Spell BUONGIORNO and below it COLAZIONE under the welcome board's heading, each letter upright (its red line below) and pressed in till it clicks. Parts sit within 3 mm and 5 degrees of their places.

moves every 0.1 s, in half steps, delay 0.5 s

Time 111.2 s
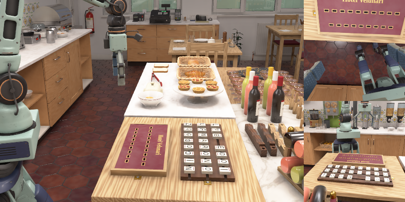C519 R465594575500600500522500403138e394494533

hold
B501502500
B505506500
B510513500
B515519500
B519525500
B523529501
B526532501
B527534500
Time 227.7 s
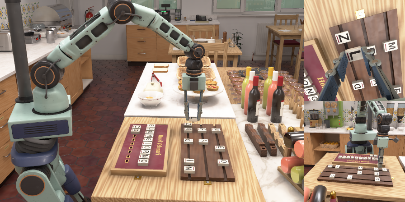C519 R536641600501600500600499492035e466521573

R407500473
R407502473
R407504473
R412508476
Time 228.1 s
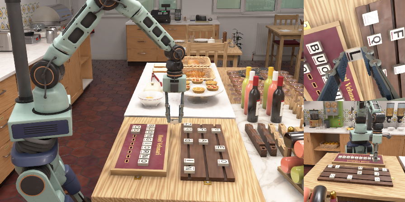C519 R518641596501600500600499493035e457513571

R428516481
R446522484
R465526491
R478524495
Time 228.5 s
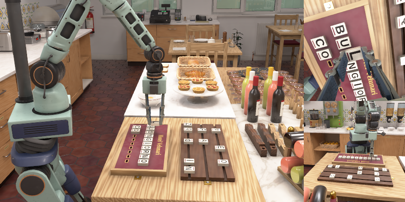C519 R497641590501600500600499493035e444504569

R491514496
R496506498
hold
hold
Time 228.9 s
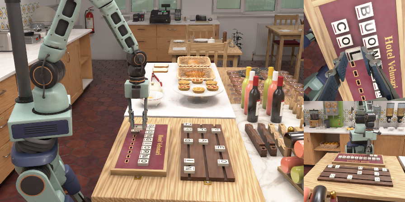C519 R480645585500600500600500493035e437501568

hold
R502502501
R502504501500502500500
R500508500
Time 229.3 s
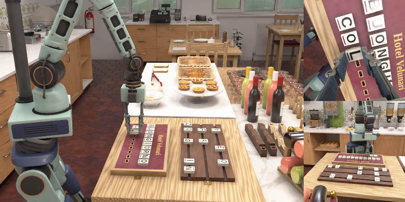C519 R478648585500600500600500493035e439501568

R500512500
R500516500
R500516500
R500518500
R501520498
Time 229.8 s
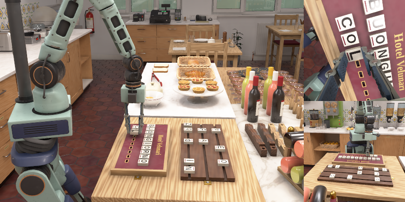C519 R478648585500600500600500492035e440502569

R501526498
R500530500500500500500
hold
hold
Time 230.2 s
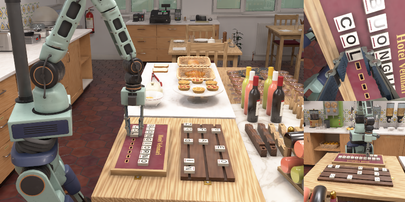C519 R478651585500600500600500492035e442503569

R502514501
R502500501
R500498500
hold
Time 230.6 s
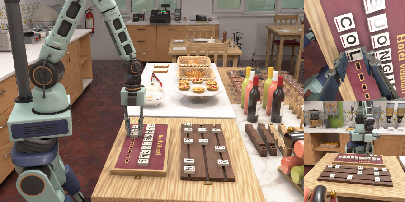C519 R478651585500600500600500492035e442503569

hold
R502496501500500500512
hold
hold
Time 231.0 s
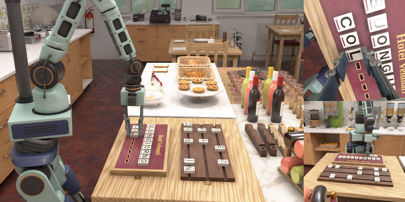C519 R478651585500600500600500492035e441503569

hold
R500494500
R500482500
R503472499
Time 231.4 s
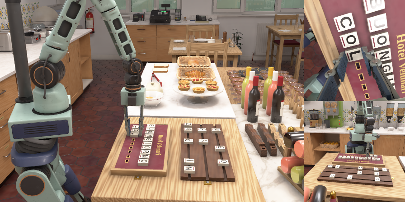C519 R478651585500600500600500492045e441503569

R511468496
R527470494
R544476489
R566484486
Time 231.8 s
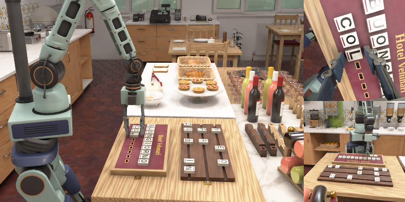C519 R478650585500600500600500492047e441502569

R585490481
R593496478
R596500477
R596502477
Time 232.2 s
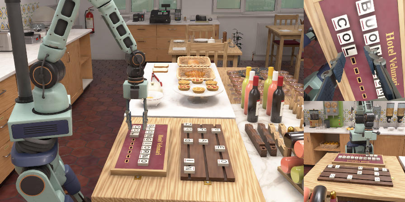C519 R482643584500600500600500492047e436500567

R598500478
R595500479
R598500478
R598502478
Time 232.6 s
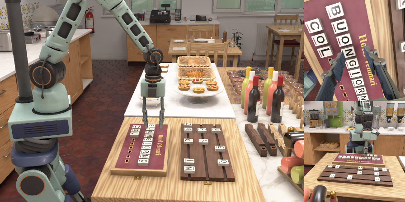C519 R503641579500600500600500492047e447506564

R596504477
R588510480
R573516484
R555518490
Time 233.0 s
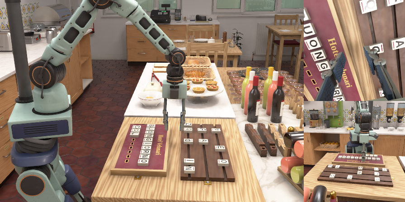C519 R522641574499600500600501492047e456512561

R536518492
R520516496
R507510499
R502504501
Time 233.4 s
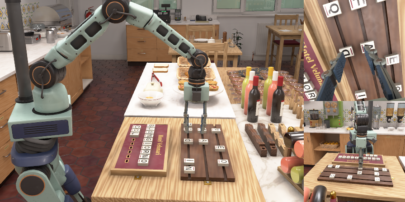C519 R541642570499600500600501492047e468524559

hold
R500500500500498500500
hold
R500500500500500500500
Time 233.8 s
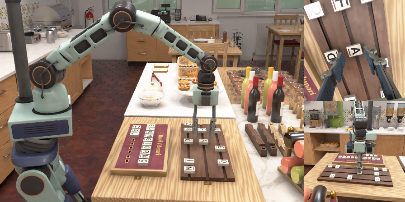C519 R548646568500600500600500492047e473531558

R500504500
R500514500
R499522502500498500500
R499524502
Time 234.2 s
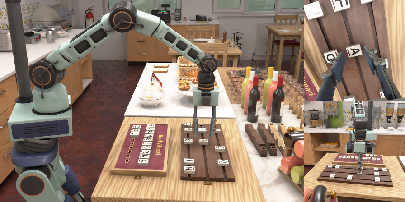C519 R549646568500600500600500493047e474532558

R500520500
R501516498
R500508500
hold
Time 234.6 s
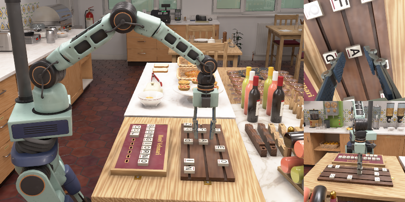C519 R549648568500600500600500492047e474532558

hold
R500500500500500500479
hold
hold
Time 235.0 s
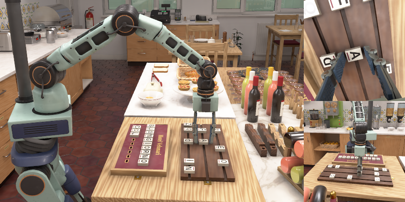C519 R549652568500600500600500493047e476535558

hold
hold
hold
R500498500
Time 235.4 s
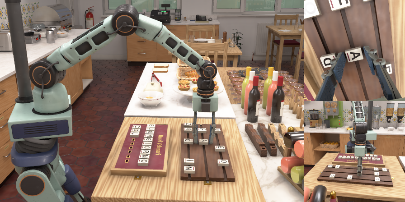C519 R548652568500600500600500493038e476535558

R500486500
R498472499
R491462500
R481462503
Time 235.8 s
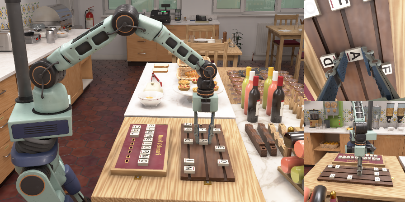C519 R548652568500600500600500493035e476535558

R465468504
R447476505
R427484507
R409490507
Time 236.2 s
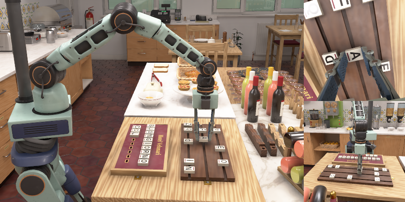C519 R548647568500600500600500493035e473531558

R402494509
R404498509501502503500
R401500510
R404500509
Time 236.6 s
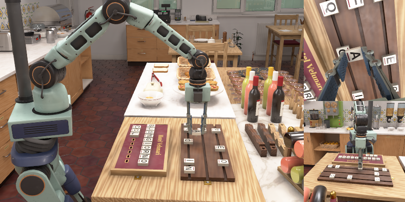C519 R537642569501600500600499493035e465521559

R404500509
R404500509
R401502510
R406506510
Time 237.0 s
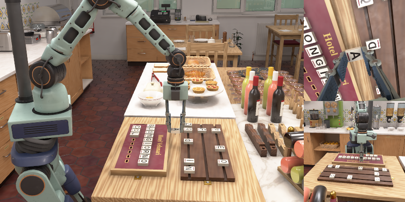C519 R518641571501600500600499492035e456512559

R422514509
R436522506
R456526505
R475524502
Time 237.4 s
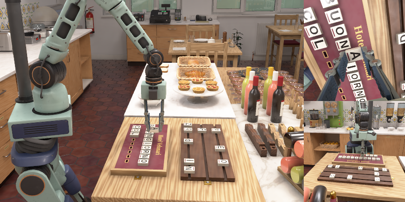C519 R496641574501600500600499493035e443504561

R487516501
R496508500
R500504500
R500502500
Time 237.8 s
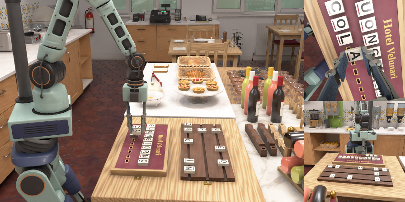C519 R479645576500600500600500493035e436500564

hold
hold
R500502500
R500504500
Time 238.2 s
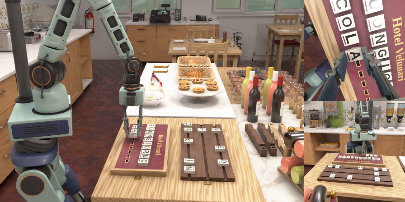C519 R477648576500600500600500493035e437501564

R500508500
R500510500
R500514500
R500518500
R500518500
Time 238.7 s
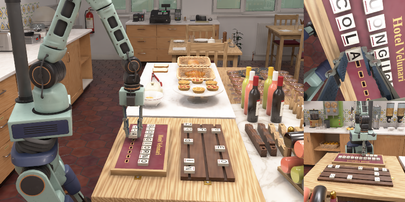C519 R477648576500600500600500493035e437501564

R501518498
R500522500
R501526498500500500500
R500528500
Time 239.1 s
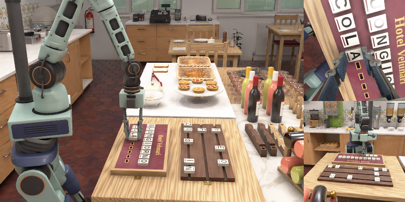C519 R477651576500600500600500493035e441502564

R501526498
R500512500
R500498500
R500496500
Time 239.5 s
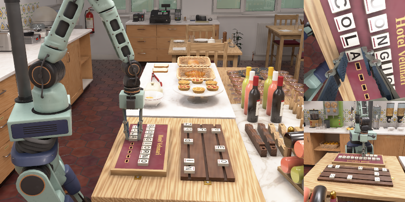C519 R477651576500600500600500493035e441503565

hold
hold
R500500500
hold
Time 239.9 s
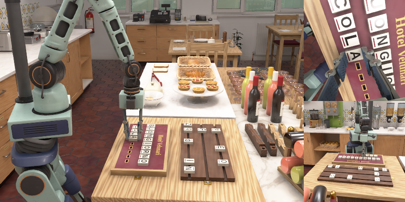C519 R477651576500600500600500493035e441503565

hold
hold
R500500500500500500512
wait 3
R500494500
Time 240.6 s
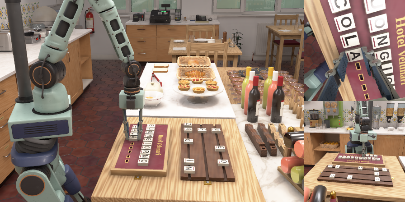C519 R477651576500600500600500493035e441502565

R500480500
R502470501
R508466506
R520468513
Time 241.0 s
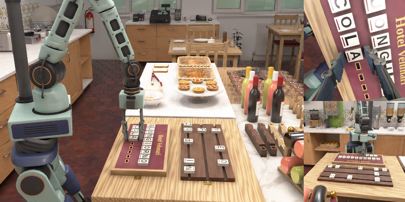C519 R477651576500600500600500493047e441502565

R535474520
R550482529
R565490540
R577496548
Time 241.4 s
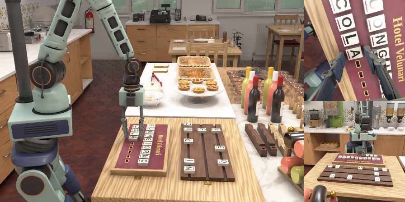C519 R478648576500600500600500493047e437501564

R581498549
R581500549
R579500549
R581502549
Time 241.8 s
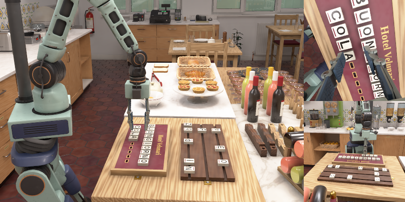C519 R485642580500600500600500493047e436500565

R582502548
R581502549
R581502549
R574508544
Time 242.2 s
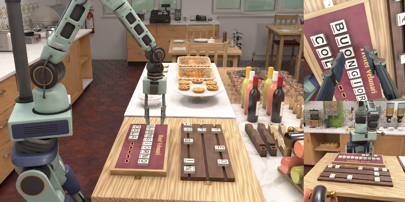C519 R504641592499600500600501493047e451508569

R563514539
R548518530
R533520519
R519518511
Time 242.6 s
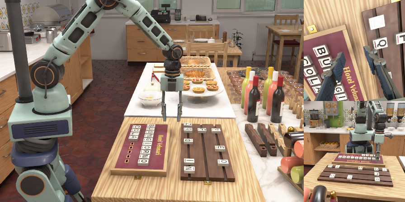C519 R522641603499600500600501492047e462518574

R508512506
hold
R500500500
hold
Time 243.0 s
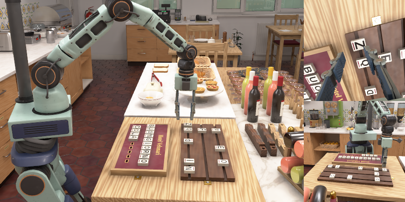C519 R534644610499600500600501492047e469525578

hold
hold
R500510500
R500520500
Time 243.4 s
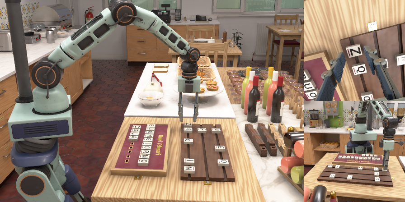C519 R537646611500600500600500492047e471528579

R500524500
R500522500
R500516500
R500510500
hold
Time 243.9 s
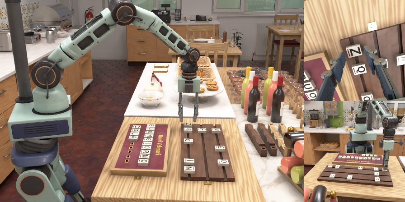C519 R537647611500600500600500492047e471529579

R500502500
R500500500500500500479
hold
hold
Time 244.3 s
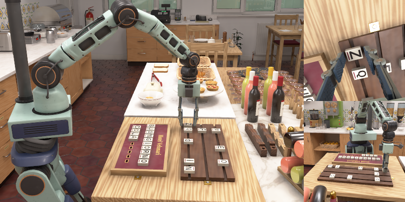C519 R537651611500600500600500492047e473531580

hold
hold
hold
R500498500
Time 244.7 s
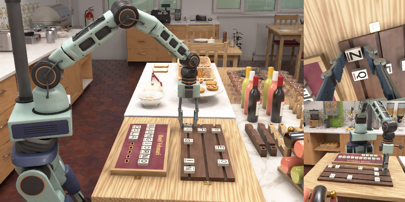C519 R537652611500600500600500492043e473531580

R500486500
R498472499
R494464495
R485462489
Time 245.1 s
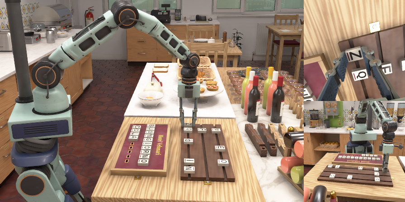C519 R537652611500600500600500492035e473531580

R470468478
R454474466
R436482452
R425490442
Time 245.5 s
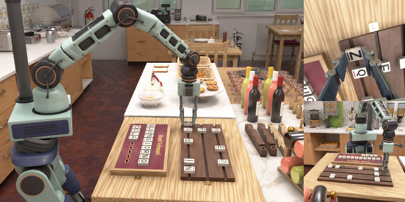C519 R537649611500600500600500492035e472529579

R420496438
R420500438
R418500439
R418500439
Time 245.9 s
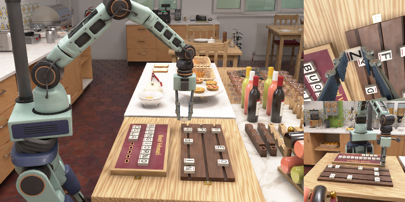C519 R530642607501600500600500492035e466521576

R418500439
R418500439
R420502440
R421506441
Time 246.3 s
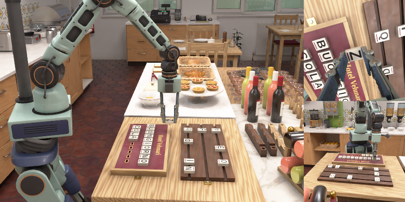C519 R511641592501600500600499493035e451508568

R433514450
R446520460
R465524471
R478524481
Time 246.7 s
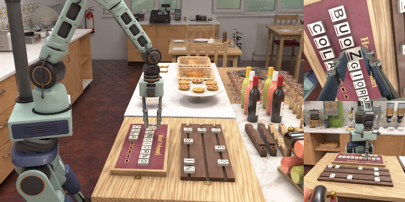C519 R495641580501600500600499493035e442503564

R489518491
R495510496
hold
hold
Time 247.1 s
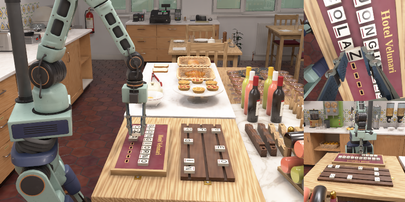C519 R479644569500600500600500493035e434500561

hold
R500502500
R500504500
R500508500
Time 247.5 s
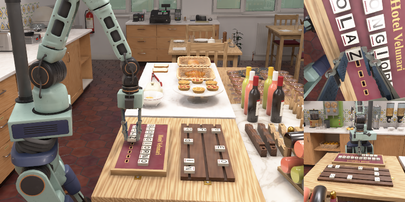C519 R477648567500600500600500493035e436500560

R500512500
R500516500
R500518500
R500518500
R500518500
